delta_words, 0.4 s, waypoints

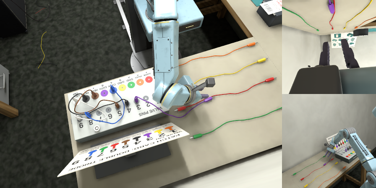R 198 673 297, 78 59 21, -34 11 93, 27. Camera 780, -6 91 42, 100 7 0

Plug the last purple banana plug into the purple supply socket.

R right 21 down 50 near 3 tipaway 7 cw 2
